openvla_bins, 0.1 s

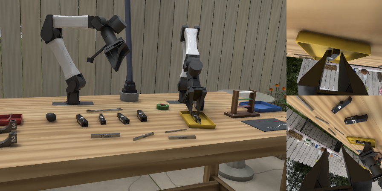R -124 -121 1223, 44 79 -42, 25 34 91, 32. L 232 81 1271, 2 86 -51, 100 3 9, 29. Camera 360, 5 -98 -21

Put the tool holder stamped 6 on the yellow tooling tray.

128 128 128 128 128 128 106 128 125 127 127 128 128 97
